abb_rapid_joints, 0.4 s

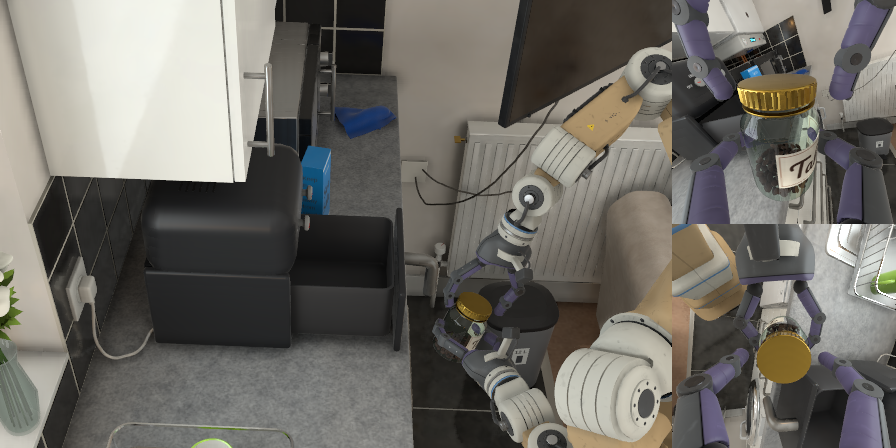R joints 109 -4 -108 96 -51 6 138, 371 58 232, 11 33 -94, 55 77 33, 81, tips 0 -50 146, 0 48 147. L joints -29 -6 -17 120 -11 -16 57, 384 71 173, 89 -42 -19, -46 -82 -33, 58, tips 0 35 145, 0 -39 146. Torso joints 691. Camera -174 931 1256, 54 -53 -65, -68 -73 2
T_ROB_R: MoveAbsJ [108.9,-3.7,-108.2,95.5,-51.0,6.3,137.6], vmax, fine, tool0;
T_ROB_R: g_MoveTo 81.3;
T_ROB_R: Set_thumb [0.0,-49.5,145.8];
T_ROB_R: Set_index [0.0,48.4,146.7];
T_ROB_L: MoveAbsJ [-29.3,-6.0,-16.8,119.8,-10.7,-15.7,57.2], vmax, fine, tool0;
T_ROB_L: g_MoveTo 58.1;
T_ROB_L: Set_thumb [0.0,35.4,145.0];
T_ROB_L: Set_index [0.0,-39.3,146.1];
Set_torso [691.5];

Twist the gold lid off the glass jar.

T_ROB_R: g_MoveTo 54.1;
T_ROB_R: Set_thumb [0.0,-36.5,145.8];
T_ROB_R: Set_index [0.0,33.5,146.7];
T_ROB_L: MoveAbsJ [-29.3,-6.1,-16.8,119.9,-10.7,-15.8,57.2], vmax, fine, tool0;
T_ROB_L: g_MoveTo 43.2;
T_ROB_L: Set_thumb [0.0,7.8,136.6];
T_ROB_L: Set_index [0.0,3.2,132.2];
